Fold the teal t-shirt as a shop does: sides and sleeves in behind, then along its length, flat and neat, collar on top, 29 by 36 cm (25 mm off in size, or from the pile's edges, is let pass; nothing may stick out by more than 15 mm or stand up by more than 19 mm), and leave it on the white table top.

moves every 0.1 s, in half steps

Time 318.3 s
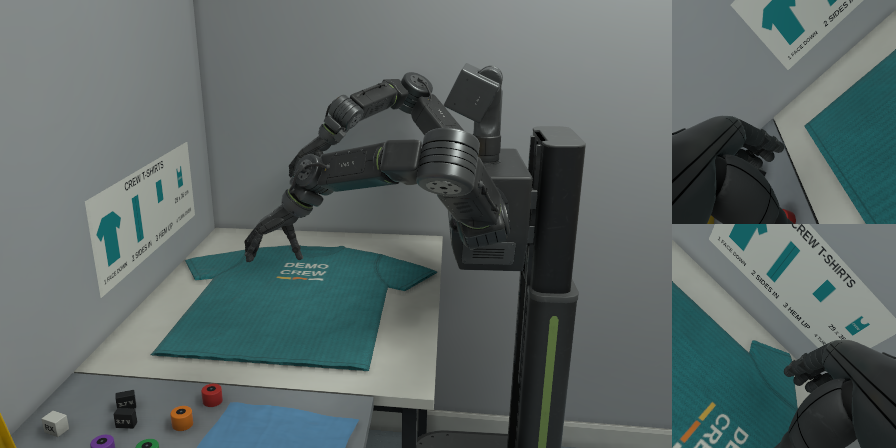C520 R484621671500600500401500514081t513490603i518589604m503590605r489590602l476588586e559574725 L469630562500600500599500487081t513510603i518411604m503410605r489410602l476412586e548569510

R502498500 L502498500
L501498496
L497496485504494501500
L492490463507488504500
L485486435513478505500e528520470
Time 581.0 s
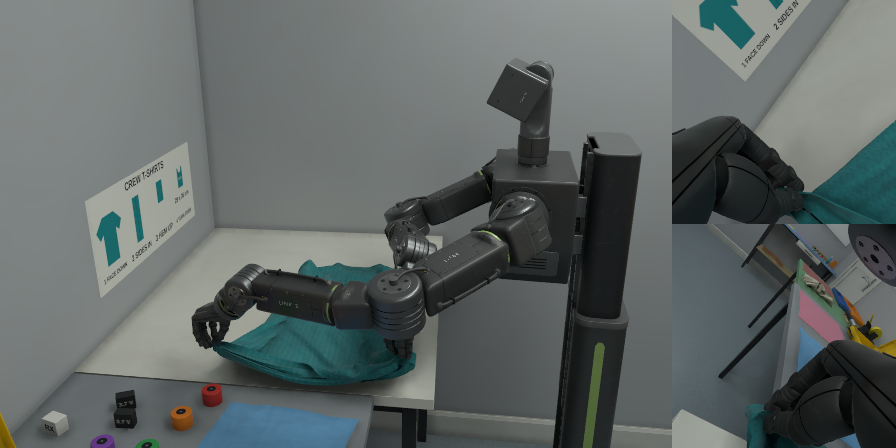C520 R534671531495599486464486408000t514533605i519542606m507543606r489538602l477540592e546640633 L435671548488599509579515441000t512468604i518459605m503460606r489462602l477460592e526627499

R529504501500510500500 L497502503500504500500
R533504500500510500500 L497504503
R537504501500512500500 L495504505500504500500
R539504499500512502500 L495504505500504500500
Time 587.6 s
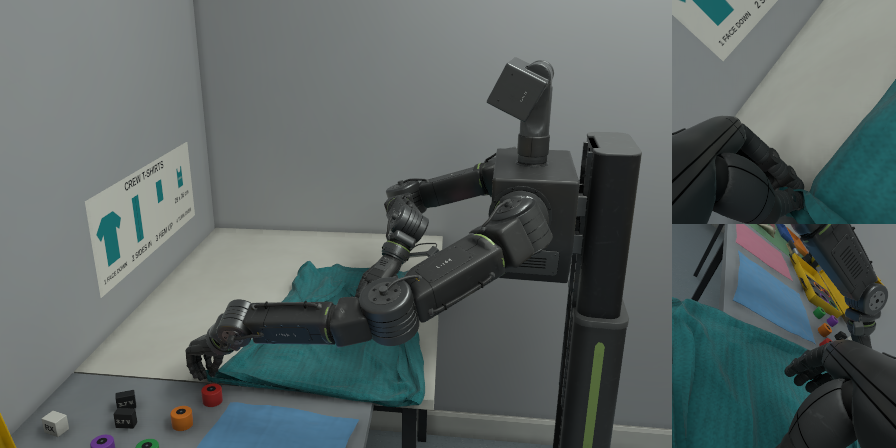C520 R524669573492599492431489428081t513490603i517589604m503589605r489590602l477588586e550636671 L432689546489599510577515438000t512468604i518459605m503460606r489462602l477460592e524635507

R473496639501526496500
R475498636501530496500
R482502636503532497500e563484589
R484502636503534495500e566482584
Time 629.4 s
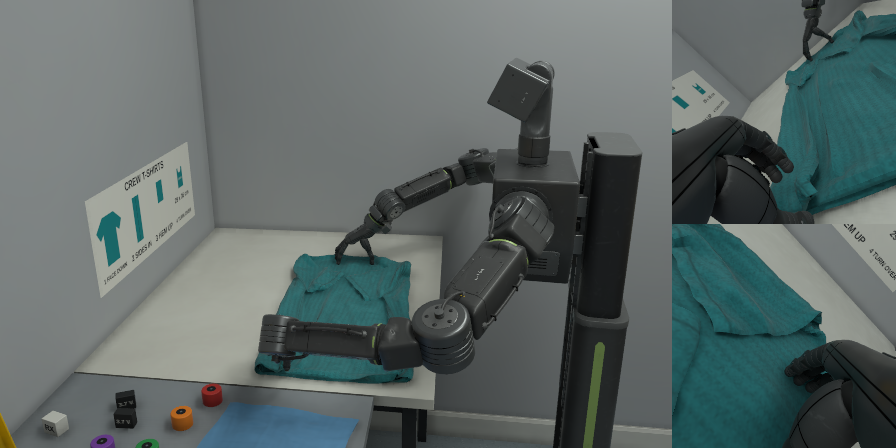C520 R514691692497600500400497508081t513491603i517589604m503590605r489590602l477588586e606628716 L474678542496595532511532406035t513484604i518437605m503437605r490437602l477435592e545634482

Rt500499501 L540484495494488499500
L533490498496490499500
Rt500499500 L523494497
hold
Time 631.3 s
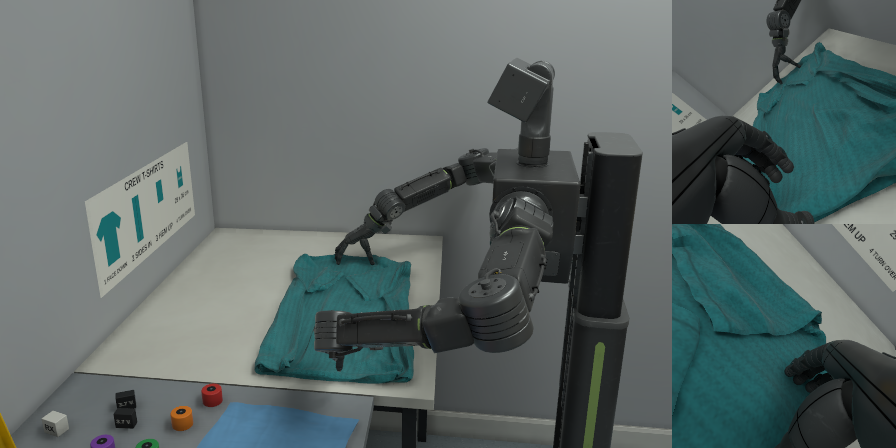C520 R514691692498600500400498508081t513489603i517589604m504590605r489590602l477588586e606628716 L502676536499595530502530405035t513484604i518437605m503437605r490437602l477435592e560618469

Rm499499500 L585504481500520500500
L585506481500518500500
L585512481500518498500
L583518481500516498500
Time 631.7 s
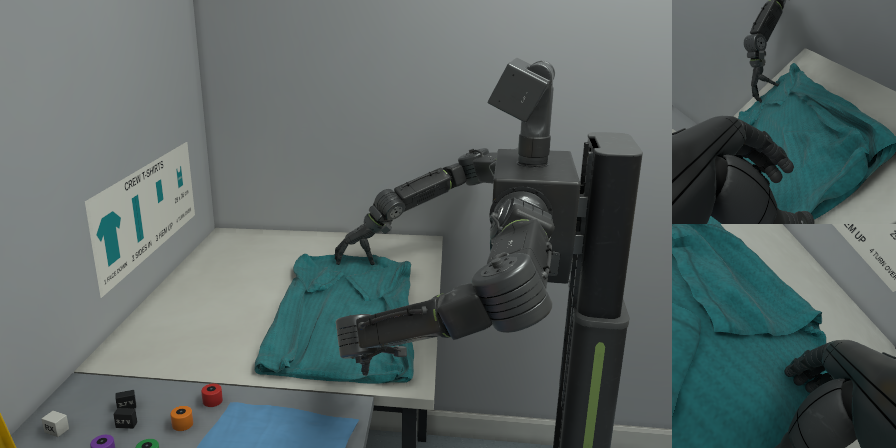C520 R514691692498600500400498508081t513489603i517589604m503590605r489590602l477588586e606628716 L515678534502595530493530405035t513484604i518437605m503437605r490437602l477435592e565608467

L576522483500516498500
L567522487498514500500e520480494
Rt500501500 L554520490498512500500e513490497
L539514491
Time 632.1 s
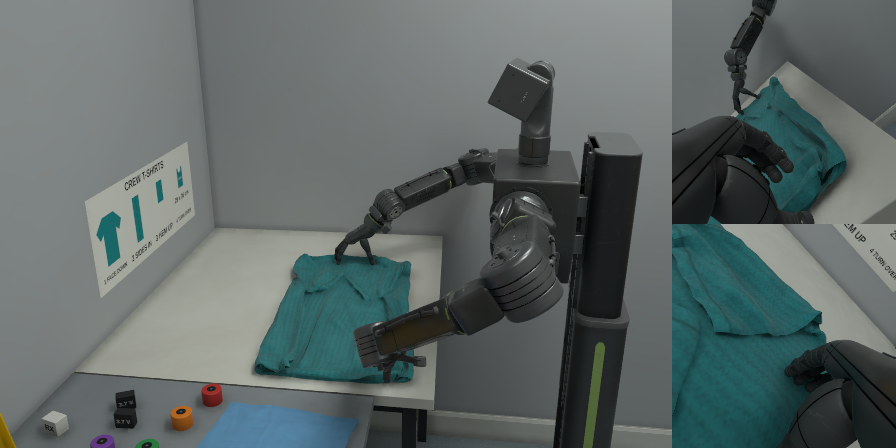C520 R514691692498600500400498508081t513489603i517589604m503590605r489590602l477588586e606628716 L524681532504596529486529405035t513484604i518437605m503437605r490437602l477435592e568604467

L526510494
L513504497500502500500
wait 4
Rt500501500
hold
Rt500502500
hold
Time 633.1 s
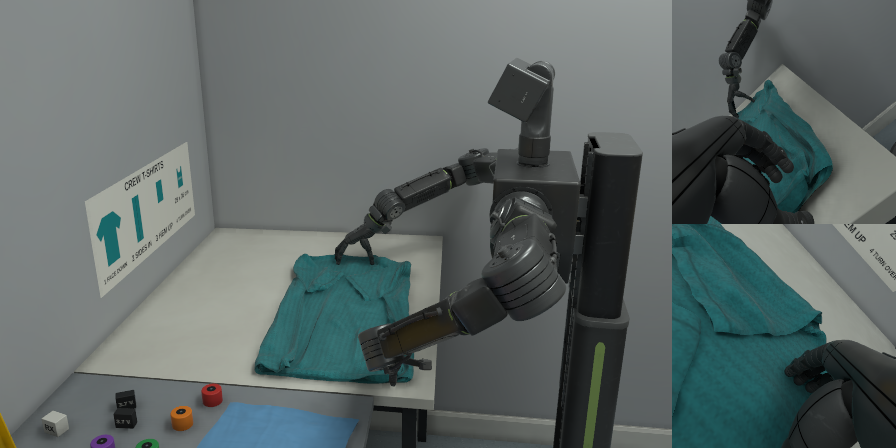C520 R514691692498600500400498508081t513491603i517589604m503590605r489590602l477588586e606628716 L527682531505596529485529406035t513484604i518437605m503437605r490437602l477435592e569603467

Rt500502501
Rt500502501
Rm500499501
Rt501503500
Rt500502500
hold
Rm499499500
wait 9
Rt501500500
hold
hold
hold
hold
hold
hold
Rm500499500
Rt500501500
hold
hold
hold
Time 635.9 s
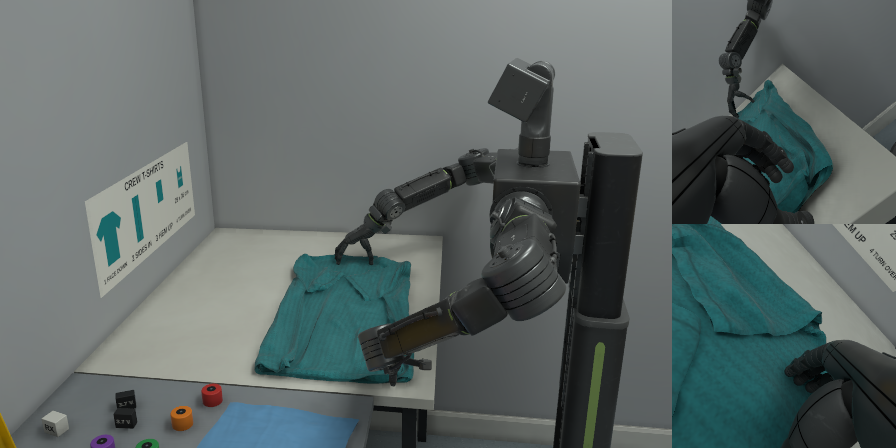C520 R514691692498600500400498508081t513493603i517589604m504590606r489590602l477588586e606628716 L527682531505596529485529406035t513484604i518437605m503437605r490437602l477435592e569603467

hold
hold
hold
hold
hold
hold
Rm500500501
hold
hold
Rt499500500m500499500
hold
hold
hold
Rt500501500
hold
hold
Rm499500500
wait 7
Rt501500500
hold
hold
hold
Rm500499499
hold
Rm500499500
hold
hold
hold
hold
hold
Rt499500500m500500501
hold
hold
L504500501502500500500
Rt500497500 L508504502
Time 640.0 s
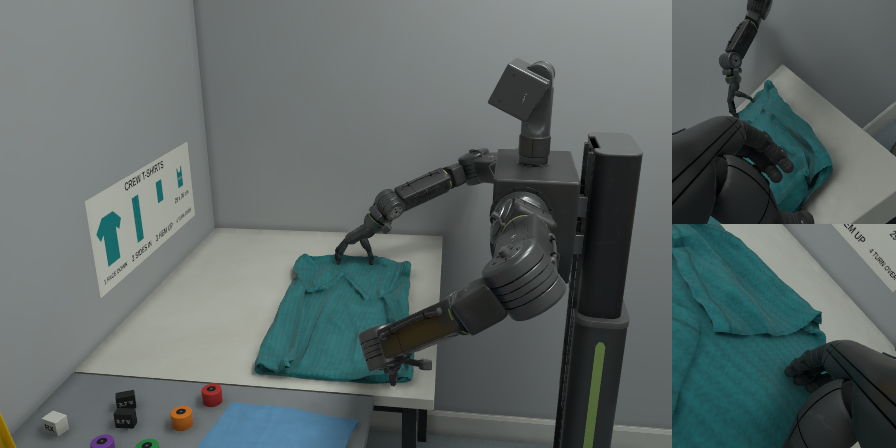C520 R514691692497600500400497508081t513493603i517589604m504590605r489590602l477588586e606628716 L527682531505596529485530406035t513484604i518437605m503437605r490437602l477435592e569603467

L512508503506502501500
Rt500497500 L516512504508502502500
Rm499500500 L519514507510502502500
L522518511512500503500
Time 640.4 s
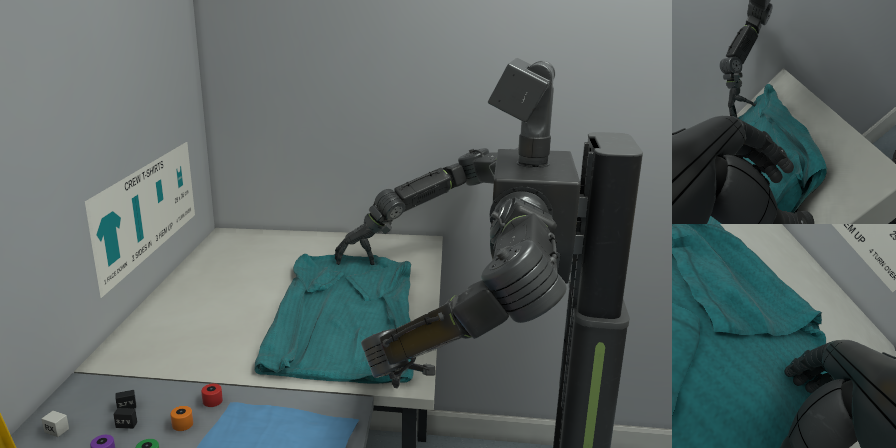C520 R514691692497600500400497508081t513490603i517589604m503590605r489590602l477588586e606628716 L529684532504594533484533407035t513484604i518437605m503437605r490437602l477435592e569604466

L521518515514502503500
L520518519512502503500
L515516524510502502500
L512514528508500500500
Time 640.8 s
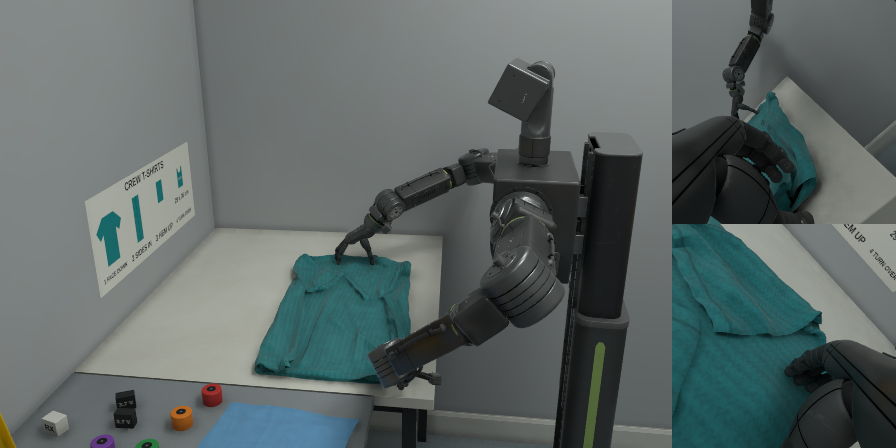C520 R514691692497600500400497508081t513490603i517589604m503590605r489590602l477588586e606628716 L532687534503592538482538409035t513484604i518437605m503437605r490437602l477435592e568606466

L511510531
L510506533
L509502533
L508500529
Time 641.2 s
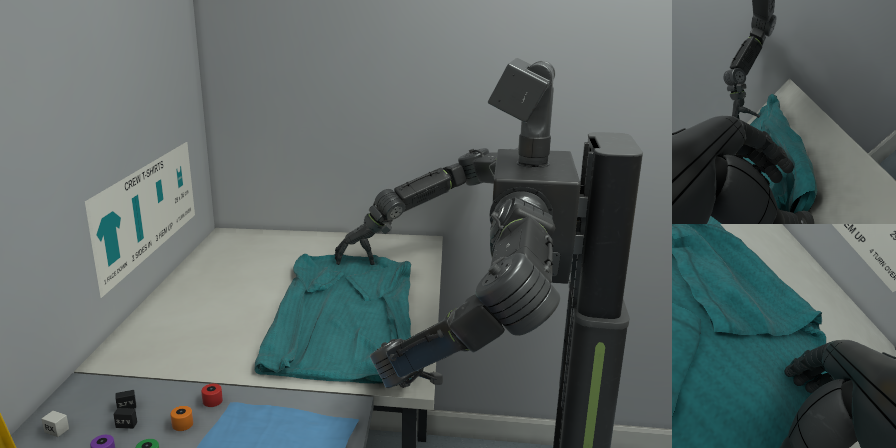C520 R514691692497600500400497508081t513490603i517589604m503590605r489590602l477588586e606628716 L533688540503591541483541410035t513484604i518437605m503437605r490437602l477435592e567609467

L507500524
L506500520
Rt500501500 L505498514
hold
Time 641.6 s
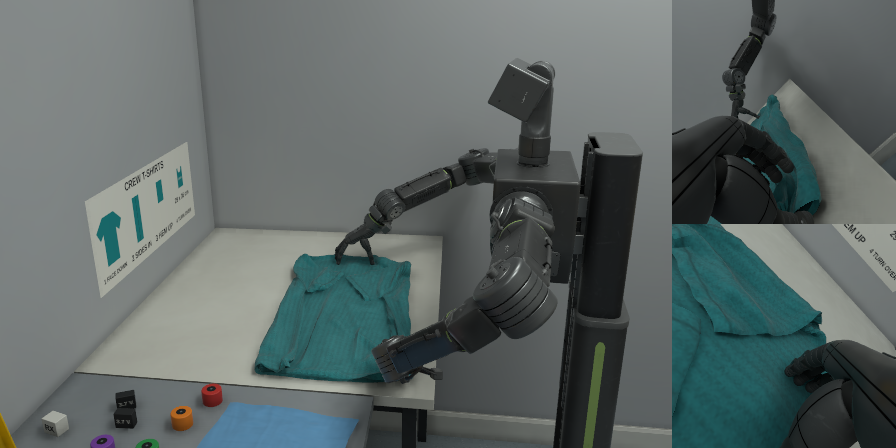C520 R514691692497600500400497508081t513490603i517589604m503590605r489590602l477588586e606628716 L534689544503591541483541410035t513484604i518437605m503437605r490437602l477435592e566610467

hold
Rt500501500
Rt500502500m500499500
Rt501503500
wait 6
Rt500501500m500499500
Rm500500501
Rm500500501
Rt499500500m500500501
Rt499498501m500500499
Rt499496500m500500499
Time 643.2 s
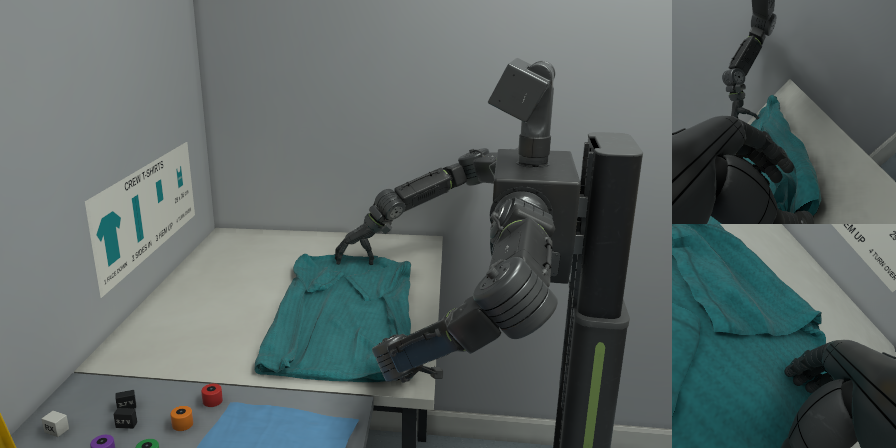C520 R514691692497600500400497508081t513493603i517589604m504590606r489590602l477588586e606628716 L534688544503591541483541410035t513484604i518437605m503437605r490437602l477435592e566610467

hold
hold
Rt500498500 L502500500
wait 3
Rm499500501
Rt500501500 Lt500498500i500502500m500502500r500502500l500502500
Lt500495500i500504500m500504500r500505500l500505500
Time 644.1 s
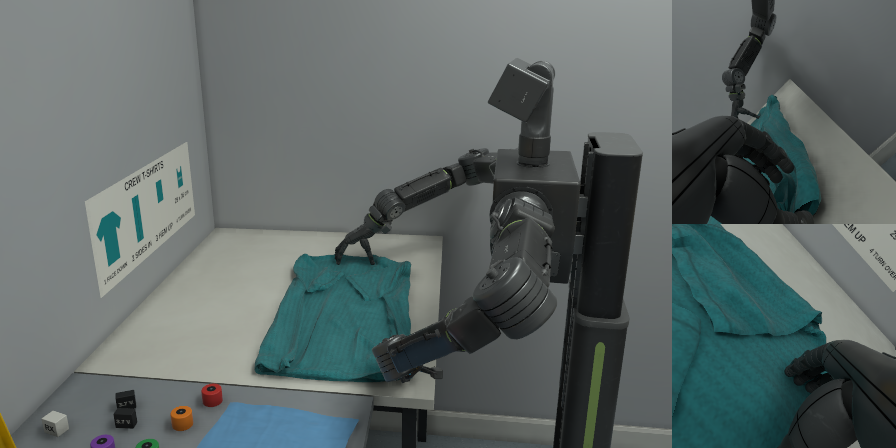C520 R514691692498600500400498508081t513489603i517589604m503590605r489590602l477588586e606628716 L534689544503591541483541410033t513484604i518438605m503438605r490438602l477436592e566610467

L500500498m500504500r500505500
L501500496t500495500i500504500m500504500r500505500l500505500
L501500496t500496500i500504500m500504500r500505500l500505500
L501500496t500496500i500504500m500504500r500505500l500505500
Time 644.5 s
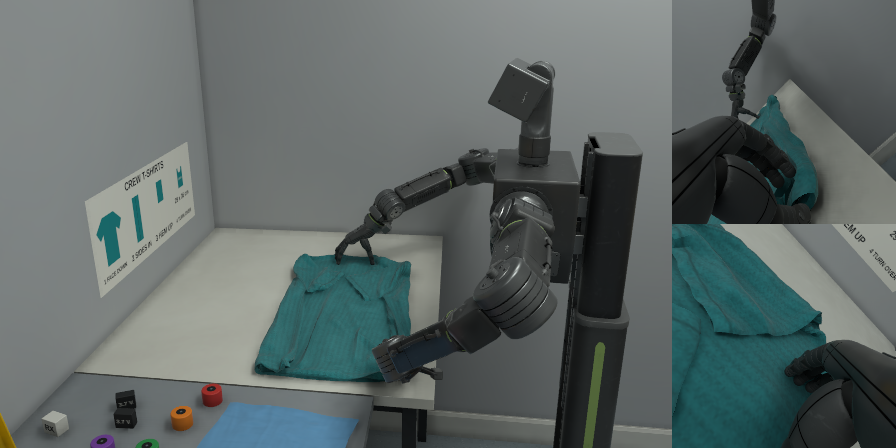C520 R514691692497600500400497508081t513489603i517589604m503590605r489590602l477588586e606628716 L534689544503591541483541410022t513478604i518443605m503443605r490444602l476443592e566610467

L501500496t500496500i500504500m500504500r500505500l500506500
Rm500499500 L501502496t500496500i500504500m500504500r500505500l501506500
Lt500496500i500504500m500504500r500505500l501506500
L501502496t500496500i500504500m500504500r500505500l500506500
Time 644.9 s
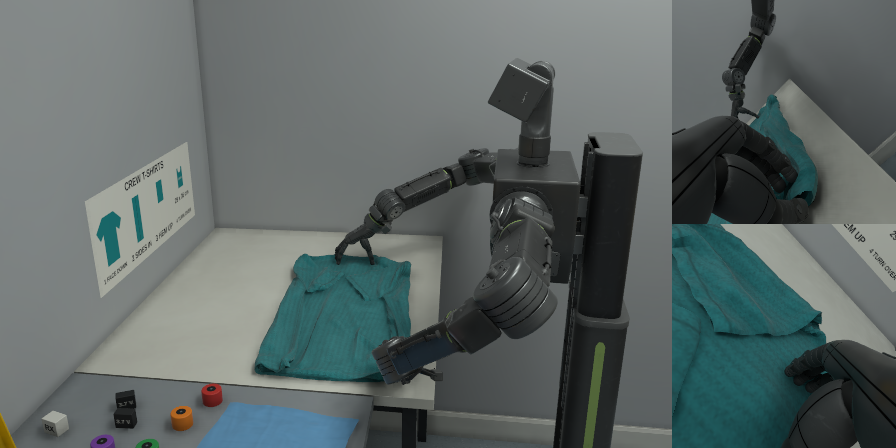C520 R514691692497600500400497508081t513489603i517589604m503590605r489590602l477588586e606628716 L534689543503591541483541410014t513474605i518447605m503447605r490449602l477449592e566610467

Lt499495500i500504500m500504500r500505500l500506500
L501500496t499495500i500504500m500505500r500505500l500506500
L501500496t500495500i500505500m500505500r500506500l500506500
Lt500495500i500505500m500505500r500506500l500506500
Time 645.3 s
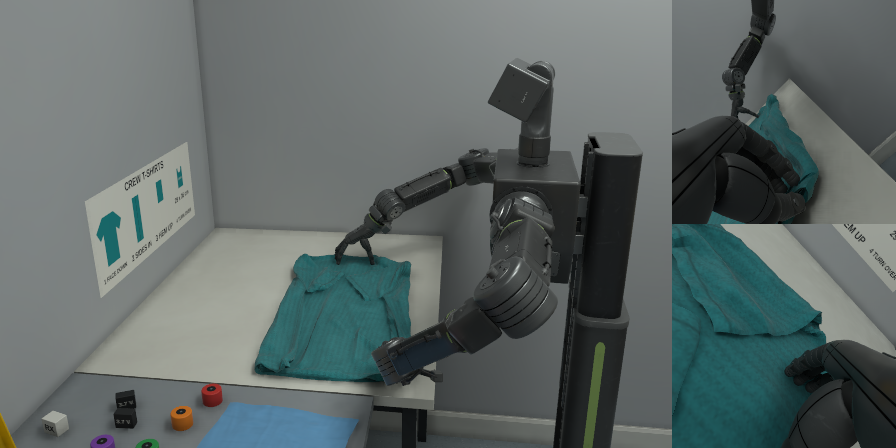C520 R514691692497600500400497508081t513489603i517589604m503590605r489590602l477588586e606628716 L534689542503591541483541410004t512469605i518452606m503453605r489456603l476457592e566610467

L501500496t500494500i500505500m500505500r500506500
Lt500493500i500506500m500505500r500505499
Lt500491499i500507499m500506500
Lt500495498i500508498m500507499
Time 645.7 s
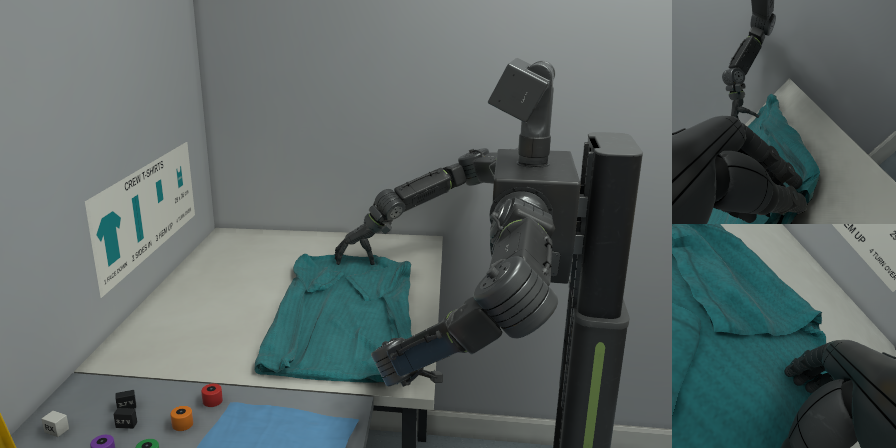C520 R514691692497600500400497508081t513489603i517589604m503590605r489590602l477588586e606628716 L534689542503591541483541410002t513469607i518454607m503455607r489461602l476460592e566610467

Rt500501500 L502500500t500487497i499508498m501505498
Lt502472490i498514494m501508495
Rt500502500 Lt504460482i497519491m501511494
Lt505457477i497522489m501513493
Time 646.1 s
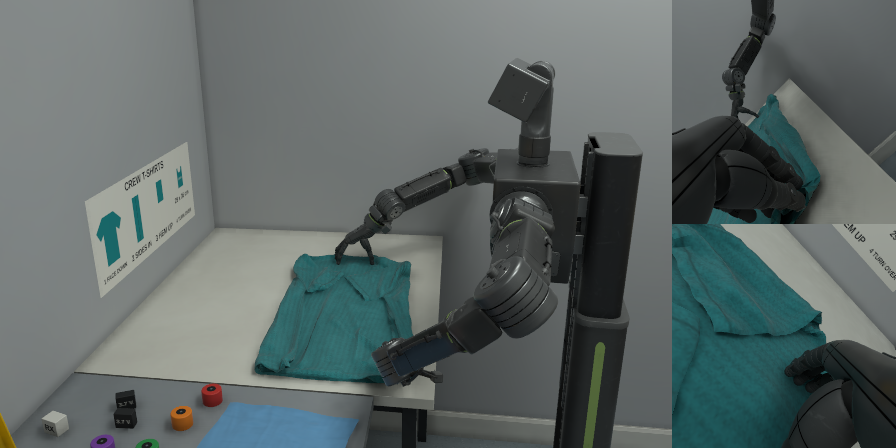C520 R514691692497600500400497508081t513491603i517589604m503590605r489590602l477588586e606628716 L534689542503591541483541410000t513467606i519455606m506456607r489462602l477460592e566610467

Rt501502500
Rt501502500
Rt501502500 Lt505459478
hold
L500502500
hold
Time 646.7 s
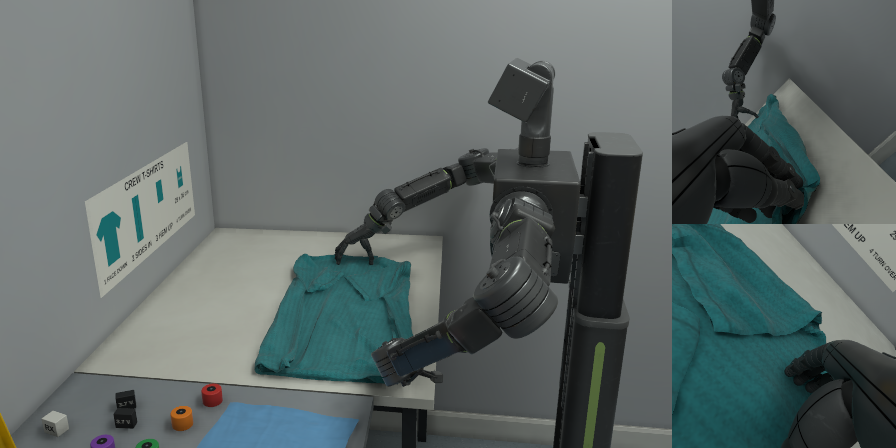C520 R514691692497600500400497508081t514493603i517589604m503590605r489590602l477588586e606628716 L534689542503591541483541410000t513466606i519455606m504456607r489462602l477460592e566610467

hold
Rt499500500
L502500500
hold
Rt499499501
Rt500497500
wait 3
Rt500501500
hold
Rt500501500
hold
Rt500501500
Rt500502500 L500496498
Rt500502501 L500490498
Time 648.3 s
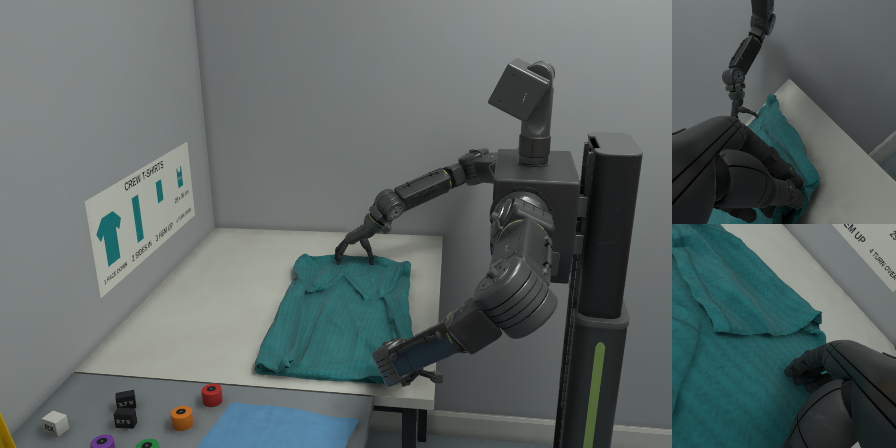C520 R514691692497600500400497508081t513492603i517589604m503590605r489590602l477588586e606628716 L534689542503591541483541410000t513466606i519455606m504456607r489462602l477460592e566610467

Rt500502501 L499484496
L497478495
L495474495498500501500
L493470494
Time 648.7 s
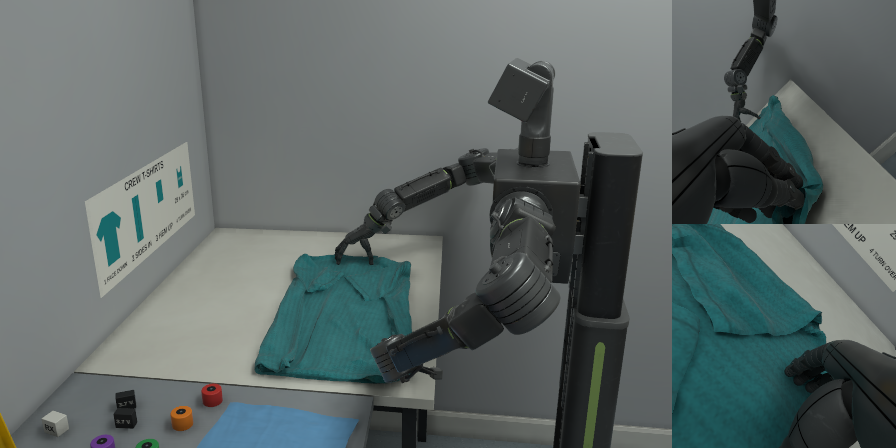C520 R514691692498600500400498508081t513493604i517589604m503590605r489590602l477588586e606628716 L533686541503591541483541410000t513466606i519455606m504456607r489462602l477460592e567608467

L489470495498502500500
L487470495
L482470496499502498500
L478472497
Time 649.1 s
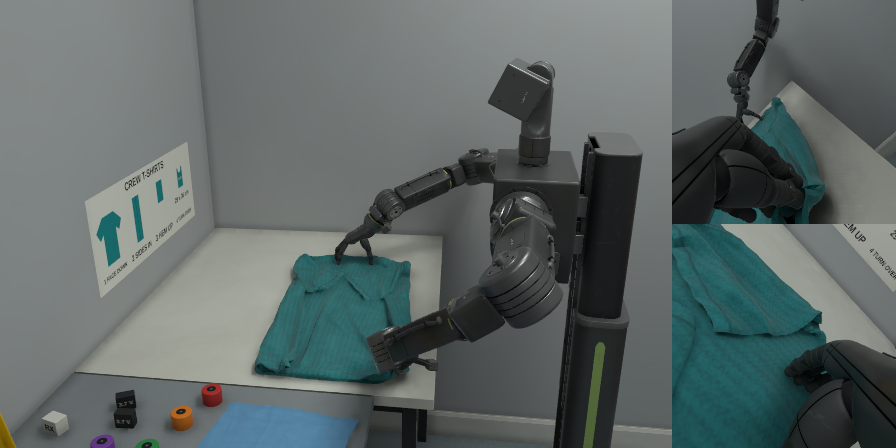C520 R514691692498600500400498508081t513493604i517589604m503590605r489590602l477588586e606628716 L531682540503592540482540410000t513466606i519455606m504456607r489462602l477460592e568606466

L478476497
L480480499
L482484500
L487488501498500500500
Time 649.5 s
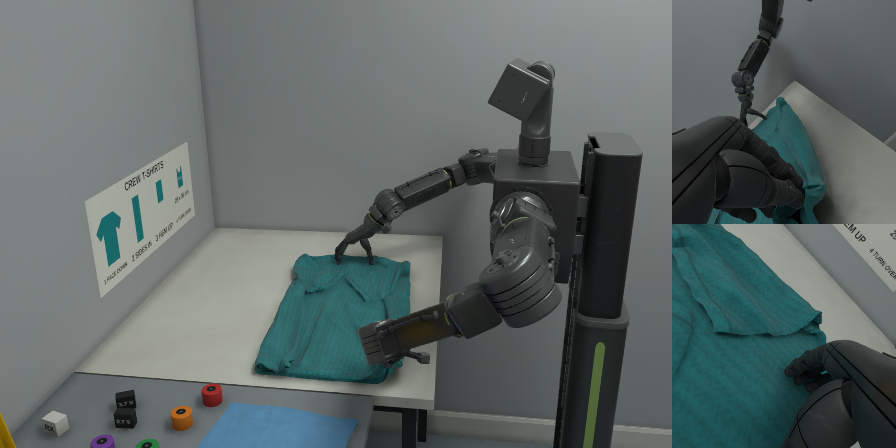C520 R514691692498600500400498508081t513493604i517589604m503590605r489590602l477588586e606628716 L528679540504592539482539410000t513466606i519455606m504456607r489462602l477460592e568606467

Rt501500499
hold
L500498500
Rt500501500
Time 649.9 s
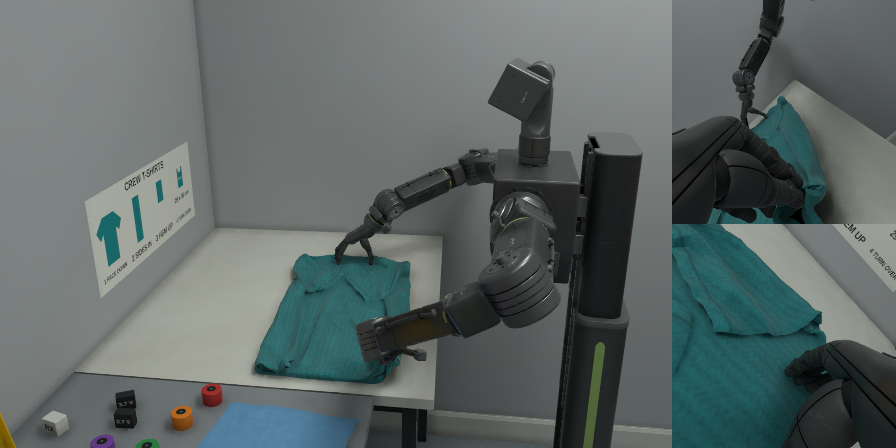C520 R514691692498600500400498508081t514493603i517589604m503590605r489590602l477588586e606628716 L526678540504592538482539409000t513466606i519455606m504456607r489462602l477460592e568606467

Rt499498501
hold
Rt499497500
Rt499498499
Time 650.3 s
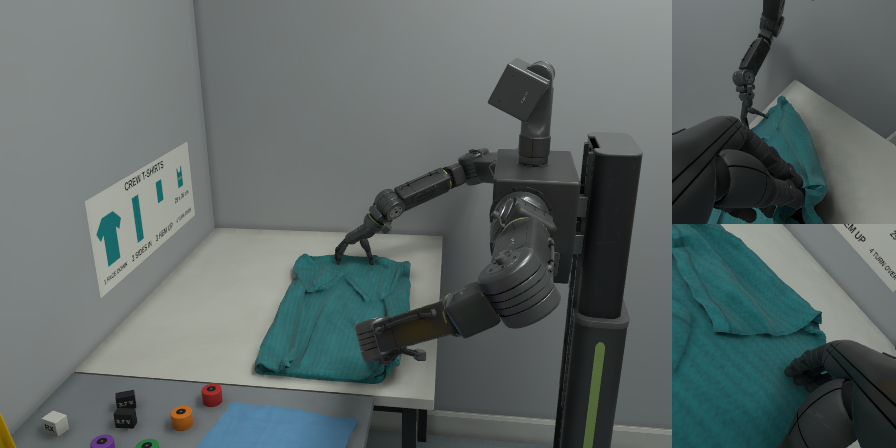C520 R514691692498600500400498508081t513491603i517589604m503590605r489590602l477588586e606628716 L526678540504592538482539409000t513466606i519455606m504456607r489462602l477460592e568606467

hold
Rt500498499
hold
Rt500500501
hold
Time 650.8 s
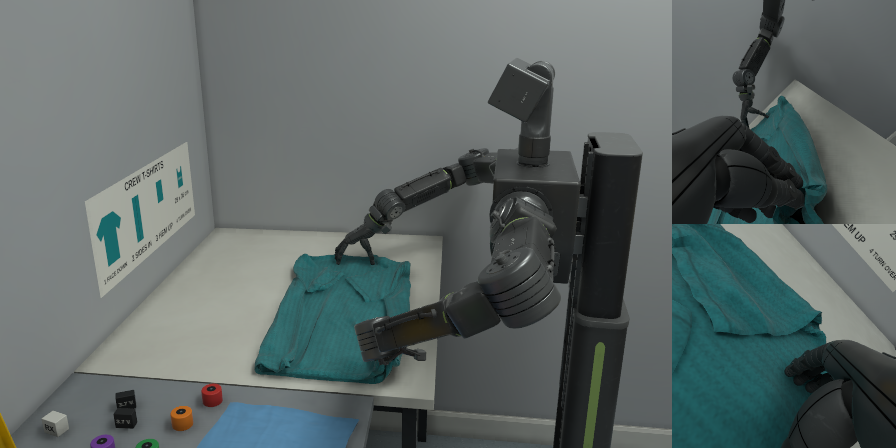C520 R514691692497600500400497508081t513489603i517589604m503590605r489590602l477588586e606628716 L526678540504592538482539409000t513466606i519455606m504456607r489462602l477460592e568606467

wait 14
Rt500501500
hold
Rt500502500
hold
Rt500502500
hold
Rt500502500
hold
Rt500502500
hold
Rt500502501
Rt500501501
hold
hold
Rt500500499m499500500
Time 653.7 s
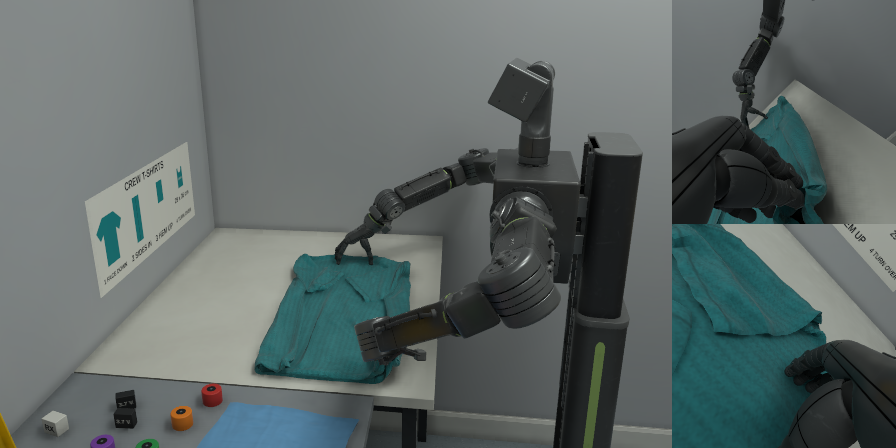C520 R514691692498600500400498508081t513494604i517589604m503590605r489590602l477588586e606628716 L526678540504592538482539409000t513466606i519455606m504456607r489462602l477460592e568606467

hold
hold
Rt500501501
hold
hold
